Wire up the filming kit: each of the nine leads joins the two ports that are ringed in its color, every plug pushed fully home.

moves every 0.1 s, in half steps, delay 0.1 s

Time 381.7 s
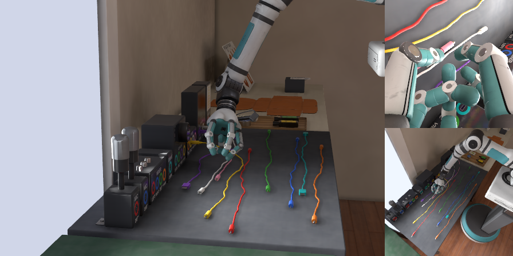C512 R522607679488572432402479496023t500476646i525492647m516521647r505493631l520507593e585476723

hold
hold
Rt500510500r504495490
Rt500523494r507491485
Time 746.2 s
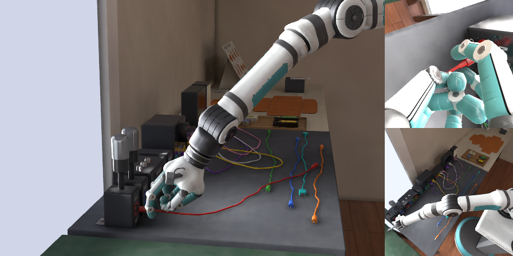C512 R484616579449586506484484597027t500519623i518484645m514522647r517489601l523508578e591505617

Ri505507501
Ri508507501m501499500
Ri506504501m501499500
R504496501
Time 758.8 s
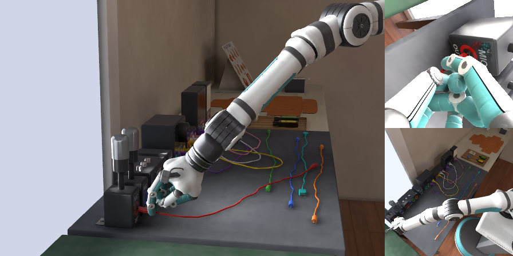C512 R480612577437577514497480598019t500522618i503492645m498509645r518488598l523508575e593510613

R479498508
R475498509
hold
hold
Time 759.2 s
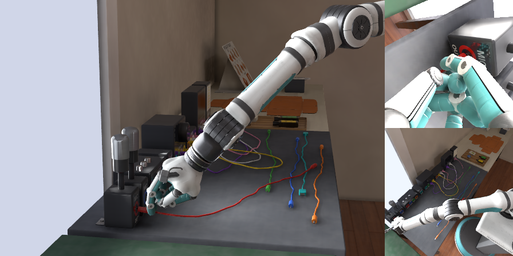C512 R480612577438577514497480598019t500522618i501492644m497508645r518488598l523508575e593511614

hold
hold
hold
hold
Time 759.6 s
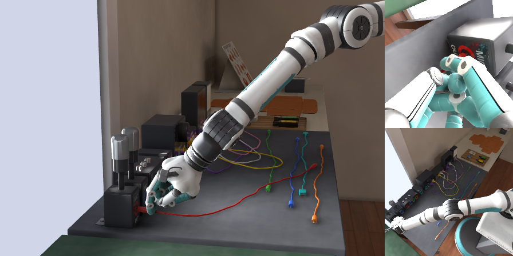C512 R480612578437577514497480598019t500522617i501492644m497509645r518488597l523508575e593511614

hold
hold
hold
R479502506
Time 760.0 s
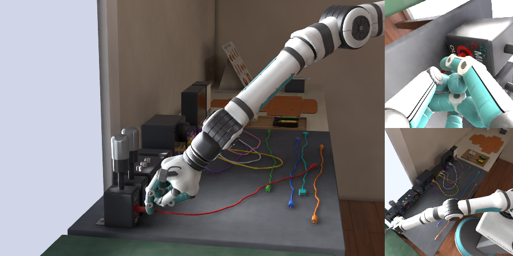C512 R479612578437577514497480598019t500522617i501492644m498509645r518488597l523508575e593511614

R477500506
R477500506
hold
hold
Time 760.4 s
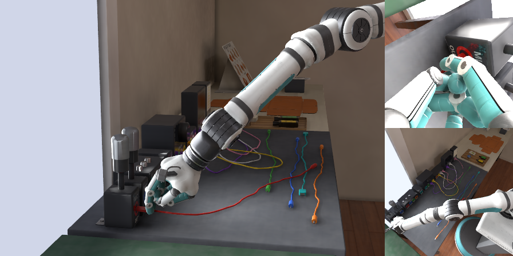C512 R479612578438577514497480598019t500522617i501492644m497509644r518488597l523508575e593512614

R475502507
R471504508
hold
hold
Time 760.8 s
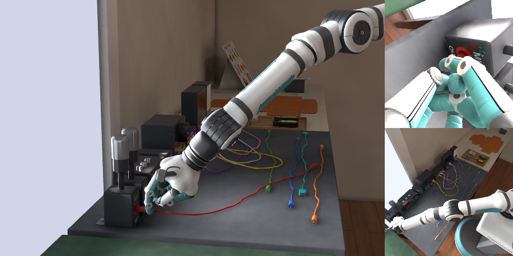C512 R479612578438577514497480598020t500522617i500492643m496509643r518488597l523508575e593514614

hold
R483504505
R493504503
R502504502
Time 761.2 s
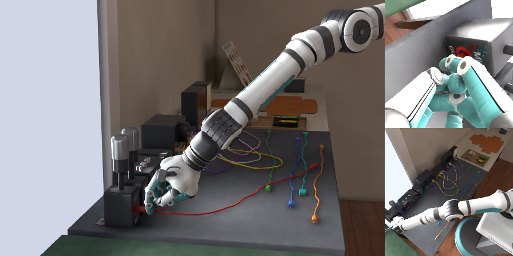C512 R479612578437577514498480598020t500522617i501492644m497509644r518488597l523508575e593513614

R506504501
R504504501
hold
Ri494509495m504488497
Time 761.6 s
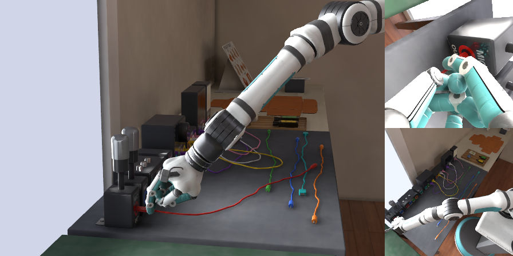C512 R480612577437576514497480598020t500522618i504494646m500510647r518488597l523508575e593508613

Ri493509495
Ri508498501m505505501
Ri510497501m506508501
Ri510497501m506509501
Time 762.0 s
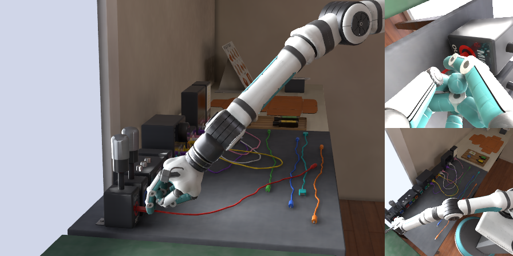C512 R480612577437576514497480598021t500522618i507493646m501511647r518488597l523508575e593508613

Ri510497500m506508500
Ri510497500m507508500
R505494503i510498500m508507500
Ri508500501m507503500
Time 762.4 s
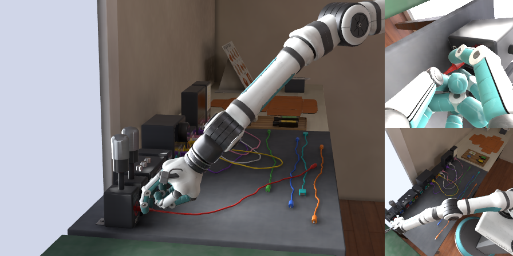C512 R480613577437576513497480598030t500522618i520490646m509522647r518488597l523508575e593509613

Ri505502500m505500500
Ri502502500m503498500
Ri501501500
Rm501499500
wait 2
R510486500
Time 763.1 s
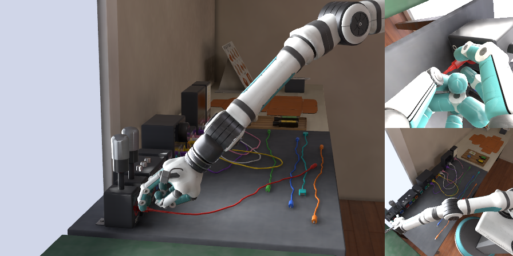C512 R480613577437576513497480598031t500522618i525491646m515522647r518488597l523508575e593508613

R518476501
R525470505500498502500
R531474513501498504500
R530478517501498506500
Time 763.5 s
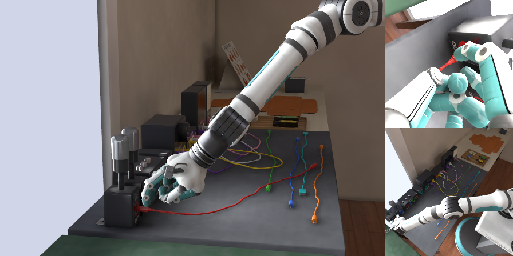C512 R484609578436576513496480598031t500522618i525491646m515522647r518488597l523508575e593497613

R526484518501498508500
R516490511
hold
R505498503
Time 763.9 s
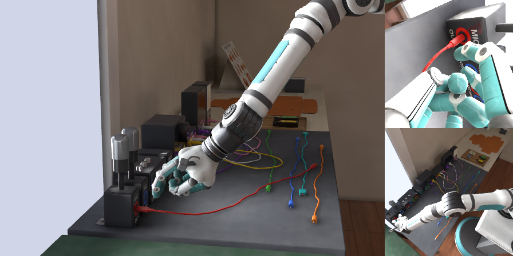C512 R488606580433573513496479598031t500522618i525491646m515522647r518488597l523508575e594491613

hold
hold
R491504494499500496500
R477512488499500494500
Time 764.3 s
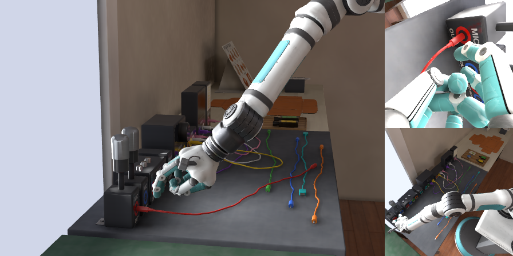C512 R487606580434574513496479598031t500522618i525491646m515522647r518488597l523508575e594493613

R475518488499500494500
R478520490499500494500
R487522494
R496522499
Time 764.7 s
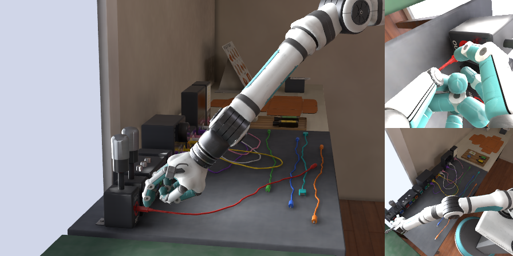C512 R482612577437577513495480598031t500522618i525491646m515522647r518488597l523508575e593504613

R502512500
hold
R502496502
hold
hold
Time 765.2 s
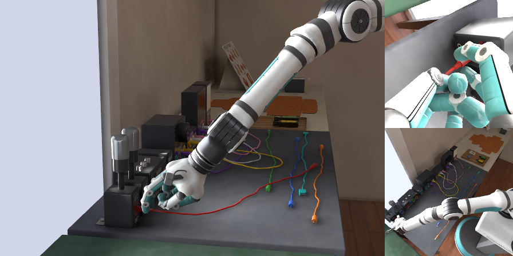C512 R482614577437577512495480598031t500522618i525491646m515522647r519488597l523508575e593507613

hold
Ri490504500m494491500
hold
Ri490504500m494491500
Ri490503499m494491499
Ri490504499m495491499
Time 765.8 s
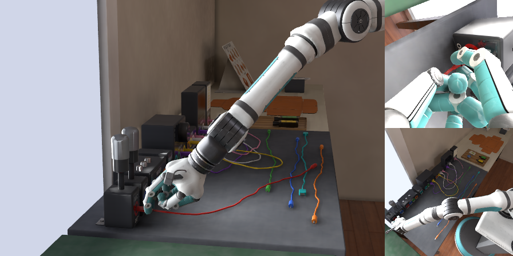C512 R482613577437576512495480598026t500522618i516494647m510516649r519488597l523508575e593507613

Ri491505498m497490498
Ri491506498m499487497
R502500502i490508496m499485496
hold
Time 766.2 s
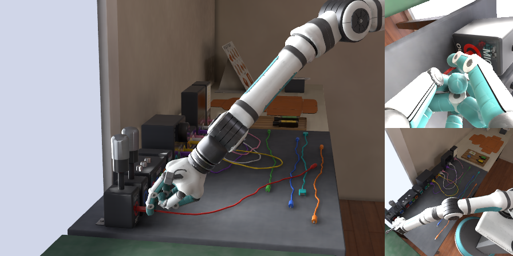C512 R482613577437576513495480598022t500522618i510495649m505512649r518488597l523508575e593507613

Rm501487496
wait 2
R498502502
R493502503
R489502504
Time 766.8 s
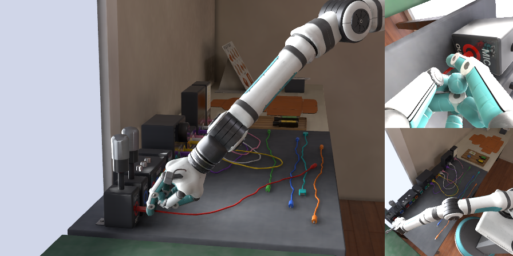C512 R481613577437576513495480598021t500522618i509495649m503511650r519488597l523508575e593507613

R487502505
R485502505i496508497
R483500505m506489498
R485498505498500500500i497509497m506489498
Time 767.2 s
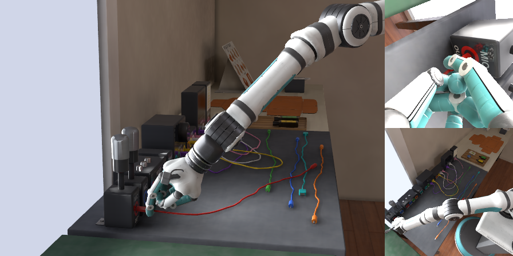C512 R480613577437577513495480598020t500522617i505494647m499510647r518488597l523508575e593510614

hold
hold
R481500506
R476500504
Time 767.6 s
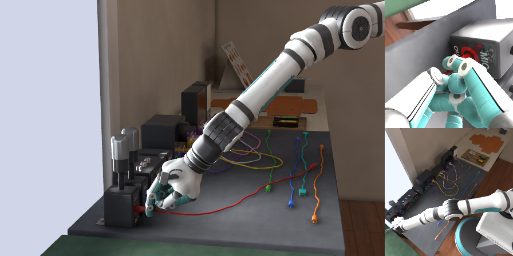C512 R480614577437577513496480598020t500522617i503494646m499509647r518488597l523508575e593512614

hold
hold
hold
R478496502
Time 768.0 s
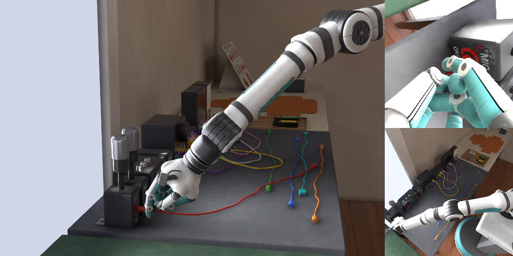C512 R479614577438577513496480598020t500522617i502494645m498508646r518488596l523508575e593514614

R476496501
R475496507
R478496512
R479496510
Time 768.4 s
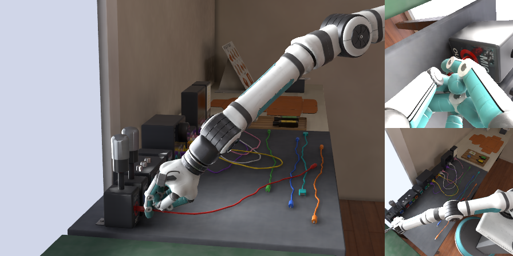C512 R478614577438577513496480598020t500523617i500495644m498509647r518488596l523508574e593516615

R485500507
R489498504
Ri499509499
Ri496509496m505489497
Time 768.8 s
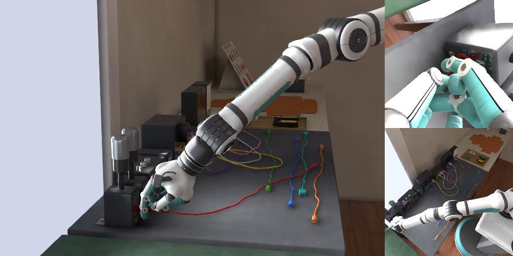C512 R476615578437577513496480598021t500523617i501495645m501511649r518488596l523508574e593519616

Ri495509496m506489498
Ri494508495m507490498
hold
Ri493508495m508490499
R500496502
R504496501
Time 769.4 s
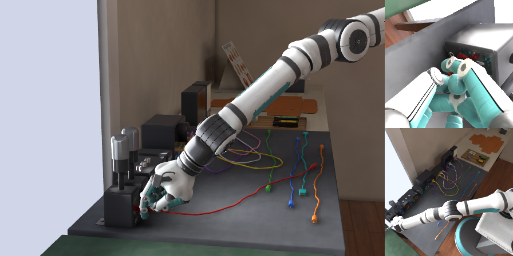C512 R476615578437577513495480598021t500523617i501495644m502511649r518488596l523508574e593519616

hold
R504496501
hold
hold
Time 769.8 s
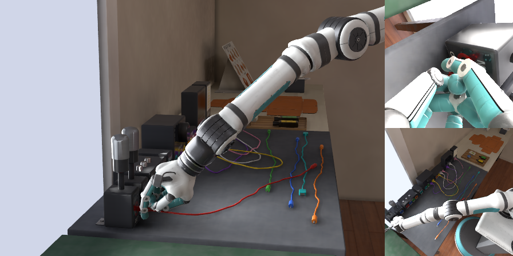C512 R476615578437577512495480598022t500523617i501495645m503512650r518488596l523508574e593517615

Ri507498501m506507501
Ri510499502m507507501
Ri511500502m509506501
Ri511501501m510506501
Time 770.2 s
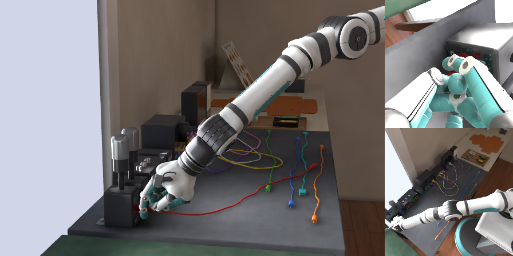C512 R476615578437577512495480598025t500523617i505494646m506516651r519488596l523508575e593517615

Ri510498501m510505500
Ri509496501m510505500
Ri506496501m510506501
Rm509505503
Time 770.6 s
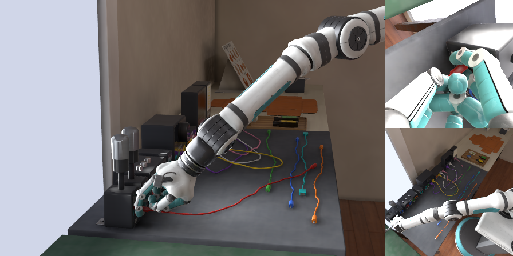C512 R476615578437577512495480598029t500523617i518493647m511519649r519488596l523508575e593517615

Ri501499500m506502504
Rm501496502
Rm498492501
Rm497492500
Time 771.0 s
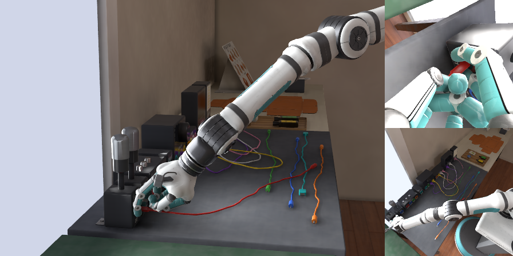C512 R476615578437577512495480598028t500523617i520490648m510518650r519488596l523508575e593517615

Rm499495501
R504498501m500498500
R514494501m502501499
R524492499i502501501m507508501
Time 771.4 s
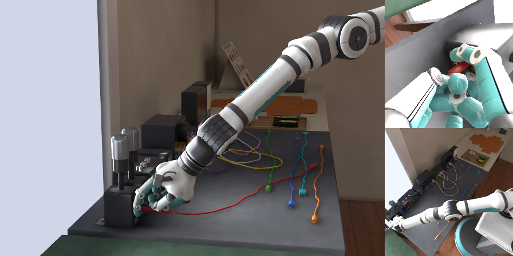C512 R476615578437577512495480598026t500523618i519490647m508516652r519488596l523508574e593517615

R528490497m506508500
R526490499i500499500m506509500
R518492501i500500499m501501498
Ri501501499m499497497
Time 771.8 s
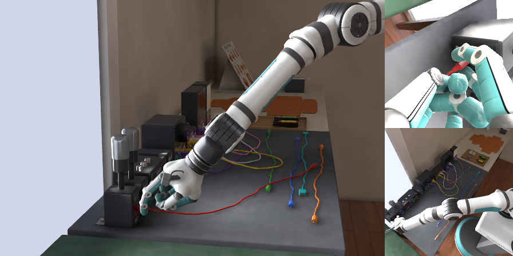C512 R481614577437577512495480598032t500523617i521491648m514523651r519488596l523508575e593508613

Rm499496497
Ri502501500m500497497
Ri502501500
hold
R503496504
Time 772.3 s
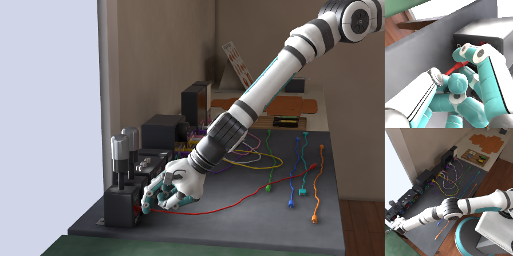C512 R481614577437577512495480598030t500523617i523492647m514520647r519488596l523508575e593507613

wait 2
Ri498501500m499499500
Ri490503500m494492500
hold
Ri489504499m493490499
Ri488505497m494490498
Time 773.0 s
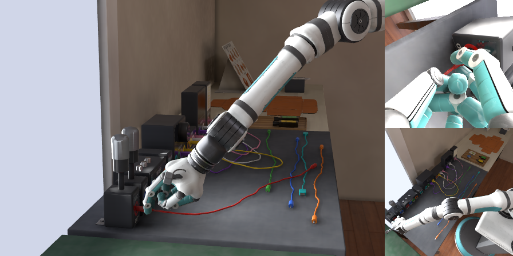C512 R481613577437577512495480598026t500523617i516494648m509515648r519488596l523508575e593507613

Ri488506497m495488497
Ri487508494m495485494
R505500503m497486495
Ri490508494
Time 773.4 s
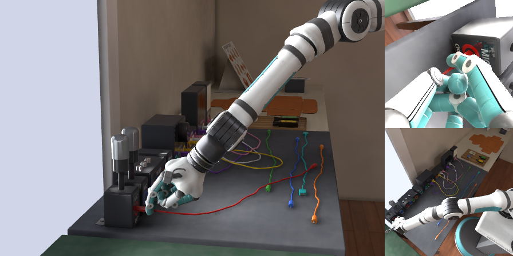C512 R481613577437577512495480598022t500523618i510494648m504511648r519488596l523508574e593507613

Rm499488495
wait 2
Ri510497501m506508501
hold
Ri510497501m506508501
Ri510497500m506508500
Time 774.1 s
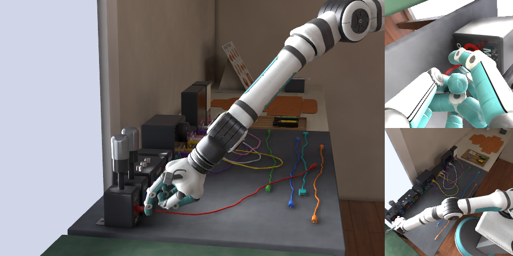C512 R482614577437577512495480598027t500523617i518492649m509517649r519488596l523508574e593507613

Ri507499499m506506499
Rm504503499
Ri502501499m503500498
Ri501501499
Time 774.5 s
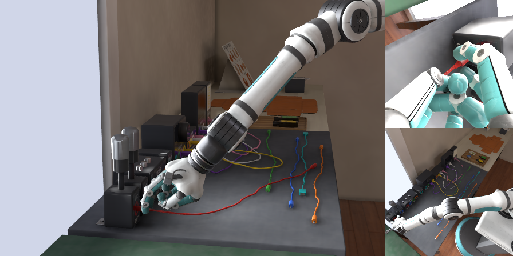C512 R482614577437577512495480598031t500523617i524491647m515521647r519488596l523508574e593507613

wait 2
R510486500
R518476501
R523470506501500504500
R525472514501500506500
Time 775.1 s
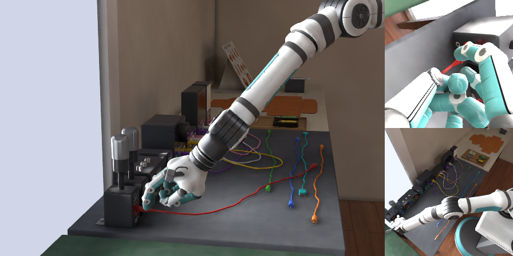C512 R483611577437577512495480598031t500523617i525491647m515521647r519488596l523508574e593502613

R524474518501498506500
R520480519501498506500
R513488514
hold
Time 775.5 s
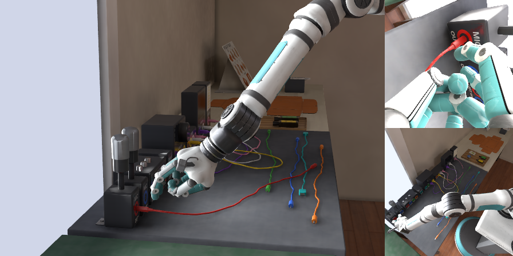C512 R488606580433573512495479598031t500523617i525491647m515521647r519487596l523508574e594491613

hold
hold
R509496506500506502500
R517494513500512502500
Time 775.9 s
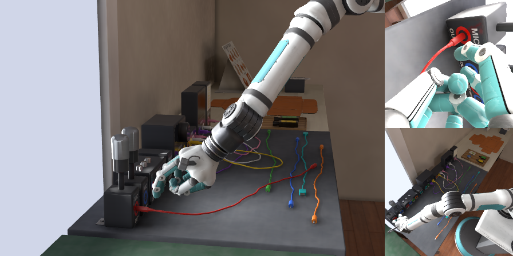C512 R488606581433573513496479598032t500523617i525491647m515521647r519487596l523508574e594491613

R526492521500520500500
R534490528500526500500
R541490533500532500500
R544490537500536500500
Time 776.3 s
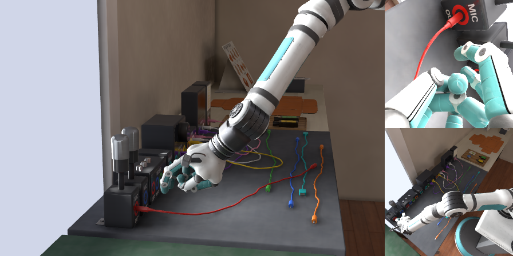C512 R494605586436573523512479597032t500523617i525492647m515521647r519487596l523508574e595488612

R544488539500538500500
R546490540500538500500
R544490541500538500500
R544490541502538500500
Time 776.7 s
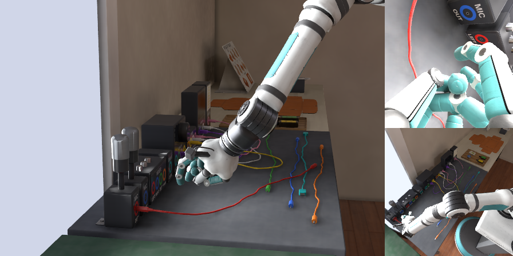C512 R503603595445573540538480590032t500523617i525492647m515521647r519487596l523508574e597484610

R542488539502536500500
R542490539500536500500
R542490541500538500500
R541490543500538498500
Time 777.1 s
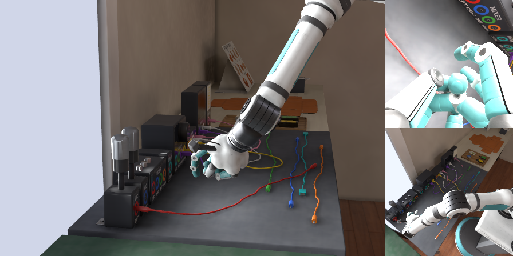C512 R512601603458573554561479576032t500523617i525492647m515521647r519487596l523508574e598482610

R541490543500538498500
R541492543500538500500
R540492541500536500500
R541492543500536500500
